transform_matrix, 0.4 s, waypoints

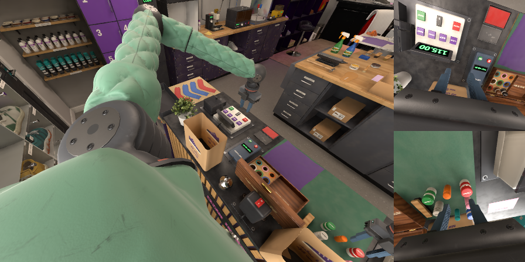R 631 -288 980, -35 1 -94, -3 -100 0, 44. L 702 430 1133, 0 0 -100, 0 -100 0, 40. Base. Head 55 50. Camera 109 64 1693, 36 53 -77, 82 -57 -1
right matrix: 0.938 -0.030 -0.345 0.631 -0.028 -1.000 0.011 -0.288 -0.345 0.000 -0.938 0.980; gripper: 0.044
left matrix: 1.000 0.000 -0.003 0.702 0.000 -1.000 -0.001 0.430 -0.003 0.001 -1.000 1.133; gripper: 0.040
base: 0.000 0.000 0.000
head: 0.959 0.872

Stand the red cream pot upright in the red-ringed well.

right matrix: 0.938 -0.029 -0.345 0.634 -0.028 -1.000 0.008 -0.312 -0.345 0.002 -0.939 0.966
left matrix: 1.000 0.001 -0.004 0.703 0.001 -1.000 -0.002 0.429 -0.004 0.002 -1.000 1.133
